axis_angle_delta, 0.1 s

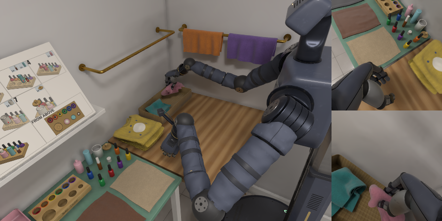R 738 -307 128, 18 -1 -98, 98 -9 18, 12, tips 18 29 125, 22 56 127, 4 55 128, -12 51 121, -28 49 109. L 495 157 132, 29 -67 -68, -31 -74 60, 32, tips 15 -23 124, 21 -70 125, 4 -70 125, -13 -70 122, -28 -73 109. Base. Camera 95 819 858, 43 -70 -58, -88 -47 -8

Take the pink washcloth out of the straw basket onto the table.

right position: -0.4 1.0 1.6; rotation: -0.28 -0.96 -0.01 2.4; gripper: 0.0; thumb: 0.3 4.8 -2.5; index: -0.4 -2.9 -1.4; middle: 0.1 -1.9 -1.0; ring: 0.0 -0.3 -0.1; little: 0.0 0.1 0.0
left position: 0.0 0.0 0.0; thumb: 0.0 0.0 0.0; index: 0.0 0.0 0.0; middle: 0.0 0.0 0.0; little: 0.0 0.0 0.0
base: 0.0 0.0 0.0
